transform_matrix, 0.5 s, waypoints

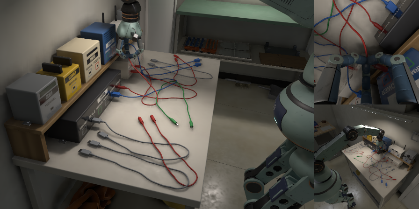R 676 -52 129, 5 0 -100, 100 5 5, 0, tips 0 -7 134, 7 5 133, -7 3 133. Base. Camera 324 915 565, 19 -82 -54, -97 -25 4
matrix: -0.051 0.997 0.051 0.676 0.999 0.051 0.001 -0.052 -0.002 0.051 -0.999 0.129; gripper: 0.000; thumb: 0.000 -0.007 0.134; index: 0.007 0.005 0.133; middle: -0.007 0.003 0.133
base: 0.000 0.000 0.000

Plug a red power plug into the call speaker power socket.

matrix: 0.065 0.996 0.056 0.683 0.998 -0.065 -0.006 -0.069 -0.002 0.057 -0.998 0.137; gripper: 0.002; thumb: 0.000 0.005 0.124; index: -0.009 -0.005 0.119; middle: 0.010 -0.005 0.119
